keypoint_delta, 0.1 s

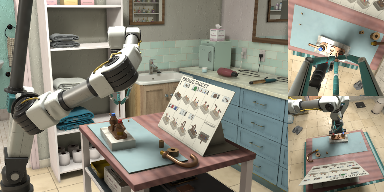R -113 377 1385, 1 100 0, 20 0 -98, 8, tips 0 -9 198, 10 6 198, -9 5 199. Base. Camera 581, 0 25 97, 100 1 0

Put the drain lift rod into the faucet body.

R468520509500500493497500508t500507498i488493496m512493495 B500500500
